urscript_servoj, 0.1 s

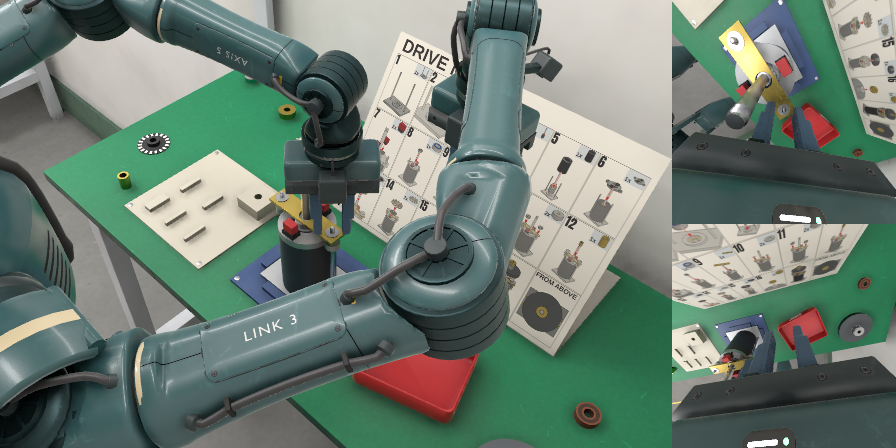R joints 109 34 -98 68 -76 99 -147, 559 -240 1046, -1 0 -100, 2 -100 0, 26. L joints 110 -10 -108 67 -63 80 118, 446 -120 967, -1 0 -100, 73 -68 0, 25. Torso joints 347. Base. Camera 39 -546 1587, 48 49 -73, 72 -70 0
servoj([1.9022, 0.6002, -1.7157, 1.1922, -1.3300, 1.7212, -2.5699]) # right
rq_move(195) # right
servoj([1.9195, -0.1775, -1.8764, 1.1638, -1.0972, 1.3928, 2.0640]) # left
rq_move(196) # left
set_torso([0.347])
set_base([0.000, 0.000, 0.0000])

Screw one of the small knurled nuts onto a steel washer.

servoj([1.9391, -0.1757, -1.8606, 1.1544, -1.0840, 1.4161, 2.0578]) # left
set_base([0.000, 0.000, -0.0001])
